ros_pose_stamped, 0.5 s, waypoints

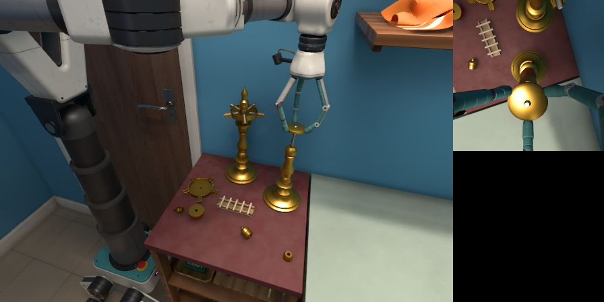R 632 158 296, 0 -2 -100, 77 64 -1, 50, tips 0 -32 199, 26 15 199, -28 15 199. Camera 619 -445 638, -24 76 -60, 95 30 -1
pose: {position: {x: 0.6316, y: 0.1579, z: 0.2958}, orientation: {x: 0.425, y: 0.905, z: -0.008, w: 0.005}}
gripper: {position: 0.0498}
thumb: {thumb_x: 0.0000, thumb_y: -0.0318, thumb_z: 0.1991}
index: {index_x: 0.0262, index_y: 0.0153, index_z: 0.1986}
middle: {middle_x: -0.0278, middle_y: 0.0154, middle_z: 0.1987}

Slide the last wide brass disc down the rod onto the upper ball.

pose: {position: {x: 0.6310, y: 0.1598, z: 0.2918}, orientation: {x: 0.425, y: 0.905, z: 0.000, w: 0.009}}
gripper: {position: 0.0348}
thumb: {thumb_x: 0.0000, thumb_y: -0.0162, thumb_z: 0.1957}
index: {index_x: 0.0070, index_y: 0.0057, index_z: 0.1935}
middle: {middle_x: -0.0057, middle_y: 0.0057, middle_z: 0.1927}
